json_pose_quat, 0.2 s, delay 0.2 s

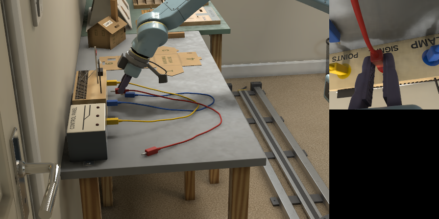R 792 -81 52, 48 0 -87, 0 100 0, 13. Camera 788 1382 651, -7 -91 -42, -100 9 -2
{"arm": {"position": [0.792, -0.081, 0.052], "rotation": [0.250, -0.001, 0.968, 0.001], "gripper": 0.013}}

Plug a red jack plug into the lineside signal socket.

{"arm": {"position": [0.803, -0.081, 0.050], "gripper": 0.000}}
